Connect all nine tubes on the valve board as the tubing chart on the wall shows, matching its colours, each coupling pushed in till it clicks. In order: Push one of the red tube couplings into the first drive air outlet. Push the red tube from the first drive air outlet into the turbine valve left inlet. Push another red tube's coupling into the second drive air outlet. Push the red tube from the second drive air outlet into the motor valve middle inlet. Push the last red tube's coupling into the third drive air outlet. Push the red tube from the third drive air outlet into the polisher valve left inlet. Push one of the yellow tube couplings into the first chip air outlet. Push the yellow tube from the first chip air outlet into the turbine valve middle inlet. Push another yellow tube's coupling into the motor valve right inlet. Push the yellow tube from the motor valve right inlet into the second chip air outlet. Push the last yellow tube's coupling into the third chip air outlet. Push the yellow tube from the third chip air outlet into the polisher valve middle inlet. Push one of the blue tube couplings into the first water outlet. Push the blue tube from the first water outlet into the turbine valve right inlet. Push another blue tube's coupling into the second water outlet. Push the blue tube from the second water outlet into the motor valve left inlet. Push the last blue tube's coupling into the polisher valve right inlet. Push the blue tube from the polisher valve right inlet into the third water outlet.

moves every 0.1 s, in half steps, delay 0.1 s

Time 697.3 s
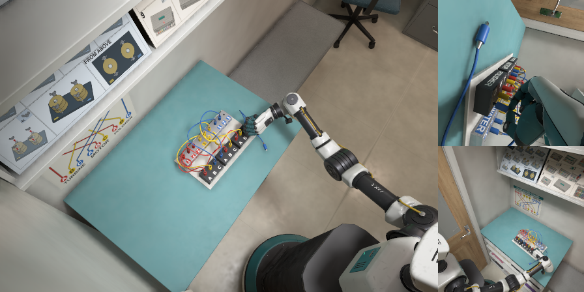C566 R540799411414545524473498404000t517536606i520553608m506544565r490541559l479540553e627767357

R506524498t501512494i500489493m500501498
R507526499i502489493r500501499l500501499
R510532499
R510534499
R510538499
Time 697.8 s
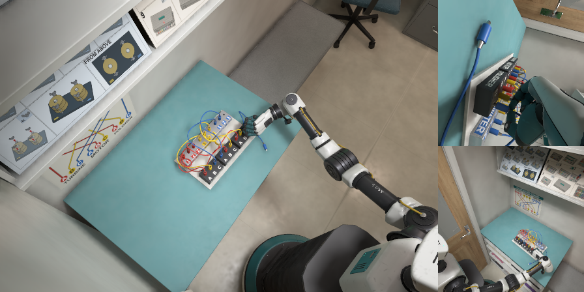C566 R539799411413544524473499404000t516537606i519553608m506545563r490542556l478542551e626766357

R511540501
R508540501
hold
R510540497
hold
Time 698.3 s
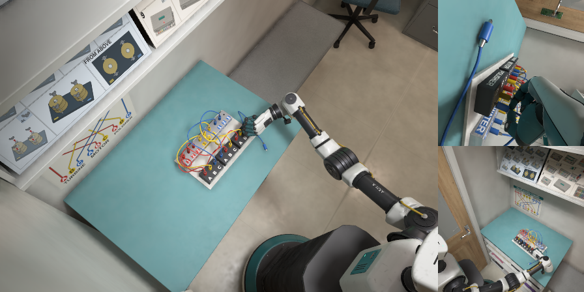C566 R539799411413543524473499404000t516538606i519553608m506545563r490543556l478542551e625764358

hold
hold
R514534498
R516528497
R517524499
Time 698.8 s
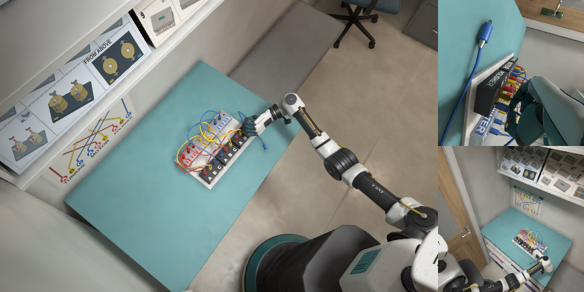C566 R539799411413544524473499404000t516538606i519553608m506545563r490543556l478542551e626765357

R518524500
R518528500
R514532498
R512536498
R512538498
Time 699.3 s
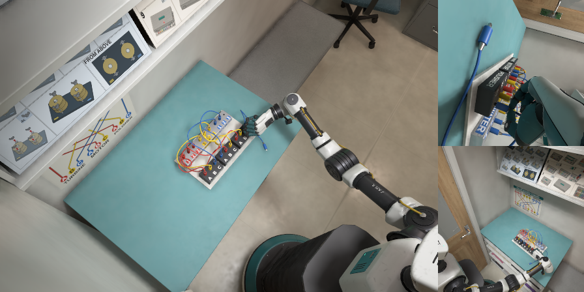C566 R540799411413544524473499404000t516538606i519553609m506545563r490543556l478542551e627767357

R512540498
hold
hold
R513538500
R514536498
R516538500
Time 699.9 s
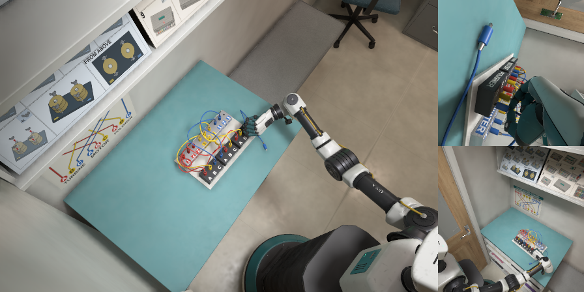C566 R540799411413543524473499404000t516538606i519554609m506545563r490543556l478542551e627766357

R517538499
R516540500
R510536499
hold
R509538498
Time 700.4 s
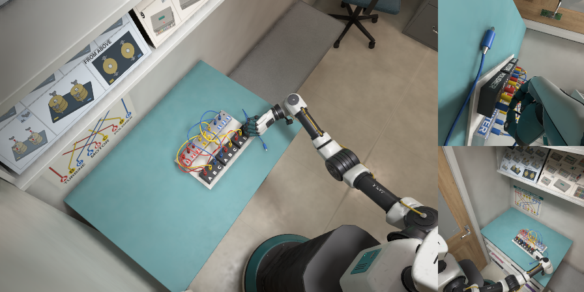C566 R541800411413543524473498404000t517538606i519554609m506545563r490543556l478542551e628767357

hold
hold
R503522497t502509495i502489493m500500501
R500508497t502501498i501499497m500498503r500499504l500500502
R500500497t501492501i499509499m500500506r500498508l501498504
R505494496t500489501i498513500m500498508r500499506l501497507
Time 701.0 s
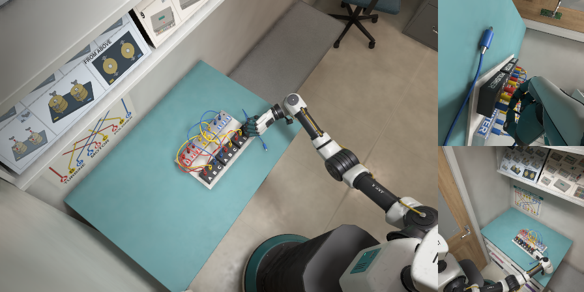C566 R541800411414545524473498404000t518538605i520555608m506544565r490542558l478542552e628767357

R525484489t499488502i497514501m500499507
R547472481t500494500i499508500m500500506r500500502l500499504
R573472477497502497500i500502500
R580476477489506493500i500499500r500500502
R561490488473514484500r500500502
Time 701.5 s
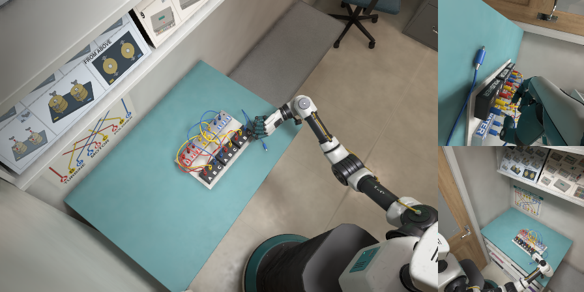C566 R551796409415547524471497404014t517526606i517568608m506543574r490541564l479539559e638776355

R533504498458520473500r500499501
R514512507449526465500
R514512507449528462500
R515508505451528461500
R518506503451530461500
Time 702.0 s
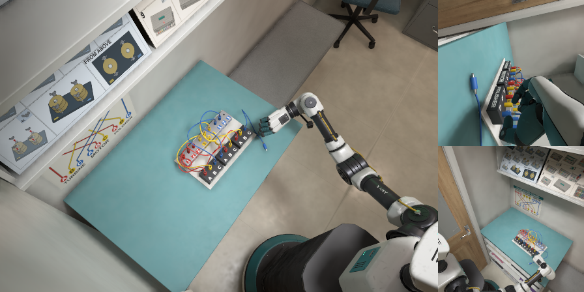C566 R560800409436575516450474418014t518526606i517568608m506544574r490540566l479539559e642777356

R517502501452532459500
R517504499453532461500
R513504494455532460500
R511504491454534458500
R509504489454534458500
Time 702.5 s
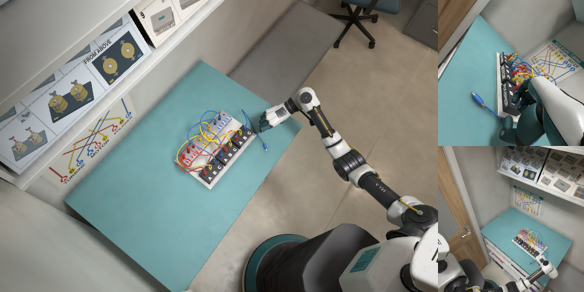C566 R565802409463593496423468445014t518526606i517568608m506544574r490540566l479539559e637772358

R508506488453536461500
R505508488455538462500
R502510490458540463500
R499508490461538467500
R497508490465534472500
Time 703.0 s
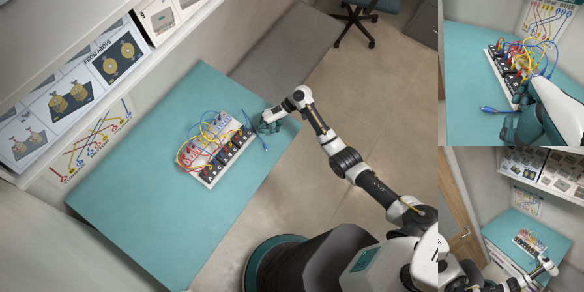C566 R567805406491592462402485487014t518526606i517568608m506544574r490540566l479539559e632767359

R495506491473530478500
R495504494480524483500
R499500496489514491500
hold
R500496497
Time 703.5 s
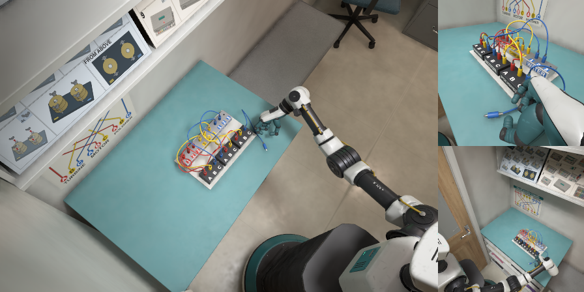C566 R566806404495585447400500508014t518526606i517568608m506544574r490540566l479539559e629766359

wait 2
R497518469500498500500t499497500i500503500
R493540446500496500500
R495552444
R496542464
R500530482
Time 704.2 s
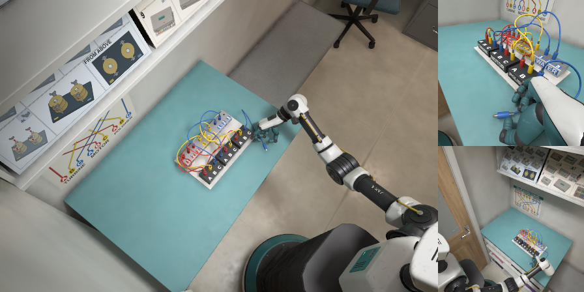C566 R565813397496585447400500507018t517524606i517570608m506544574r490540566l479539559e631774354

R501518492
R500510497
R500506497
hold
Rr500501501
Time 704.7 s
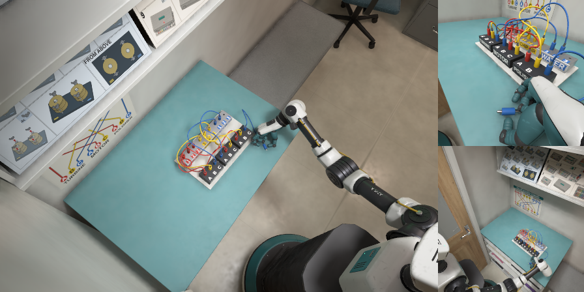C566 R565818395496585447400499507018t517524606i517570608m506544574r490540565l479539559e631776352

hold
hold
Rr499501502
R502500496
hold
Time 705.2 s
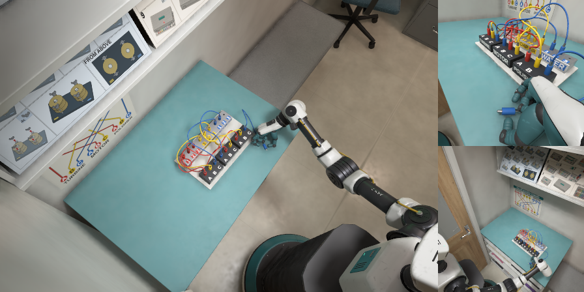C566 R565818395496585448400499507018t517524606i517570608m506544574r490540565l479539559e631776352

hold
Rt500505500i500495500r500501501
Rr501500500
Rt501504500i501495500
Rt501502500i501495500
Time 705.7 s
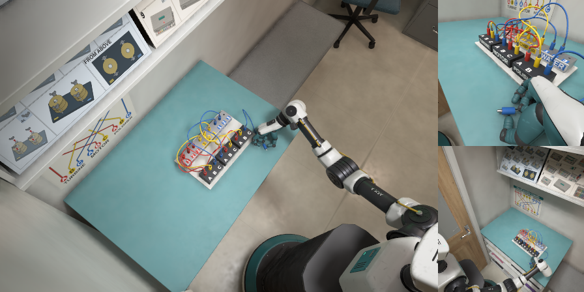C566 R565818395496585448400499507013t517527606i517567608m506544574r490540566l478539559e632776352

Ri501495500
Rt500502500i500495500
Rt500503500i500495500
Rt500504500i501495500
Rt500504500i501495500
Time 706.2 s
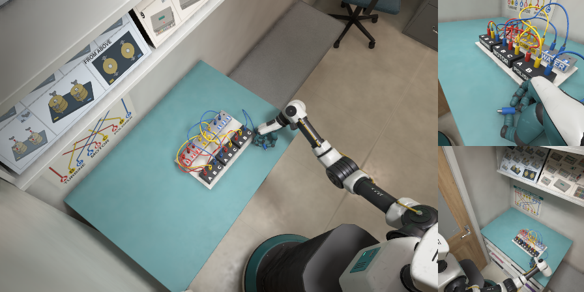C566 R565818395496585448400499507007t518530606i518560608m506544574r490540566l479539559e631776352

Rt500500499i500499499
Rt500503498i500496497m500500499r500501499
Rt501506497i501494496m500500497r500500497l501501498
Rt501507497i501493497
R502500496m500500497r500500497l501501497
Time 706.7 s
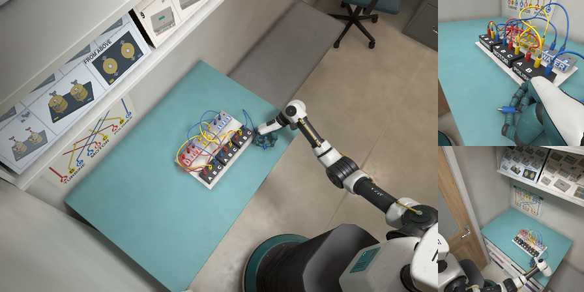C566 R565818395496585448400499507003t518533606i519557607m506544573r490540565l479539559e631776352

Ri501494498m500500497r500500497
Rt500506497m500500497l500500498
Ri501493497m500500497r500500497l500500498
hold
Rt500506497m500500497r500500497l500501498
